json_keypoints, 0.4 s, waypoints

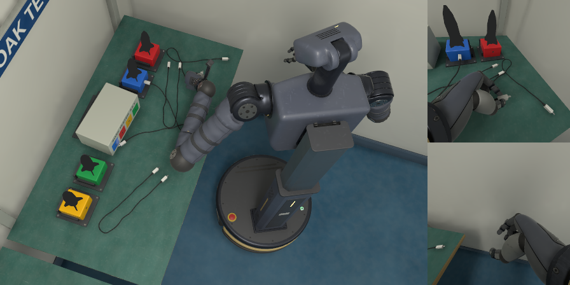R 452 -79 143, 32 56 -76, 87 -50 -1, 23, tips 15 21 125, 15 73 125, 6 44 74, -10 40 66, -21 40 59. L 431 317 78, 52 -43 -74, -49 -86 15, 0, tips 16 -37 124, 16 -57 125, 7 -45 62, -10 -43 56, -22 -42 51. Base. Camera -563 477 1635, 39 -10 -91, -14 -99 5
{"right": {"points": [413.7, -146.1, 234.6, 433.1, -68.1, 143.0, 470.4, -89.4, 142.8], "thumb": [15.2, 20.5, 124.7], "index": [15.3, 73.1, 125.2], "middle": [6.0, 43.7, 74.3], "ring": [-10.1, 39.9, 65.9], "little": [-21.1, 39.6, 59.4]}, "left": {"points": [368.6, 368.0, 166.3, 426.4, 308.3, 79.2, 436.2, 325.4, 76.2], "thumb": [16.2, -36.8, 124.0], "index": [16.1, -57.2, 125.1], "middle": [6.5, -44.8, 62.5], "ring": [-10.0, -42.6, 55.8], "little": [-21.8, -41.7, 51.0]}, "base": [0.0, 0.0, 0.000]}

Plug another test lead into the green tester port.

{"right": {"points": [413.8, -146.0, 234.6, 433.2, -68.0, 142.9, 470.4, -89.4, 142.7], "thumb": [15.1, 20.6, 124.8], "index": [15.1, 73.2, 125.1], "middle": [6.0, 43.7, 74.4], "ring": [-10.2, 39.9, 65.8], "little": [-20.8, 39.6, 59.6]}, "left": {"points": [302.6, 414.2, 161.0, 380.6, 383.1, 74.8, 381.6, 402.7, 71.0], "thumb": [21.3, -66.7, 109.9], "index": [22.1, -27.4, 109.2], "ring": [-10.5, -42.2, 56.2], "little": [-21.1, -41.0, 51.3]}}
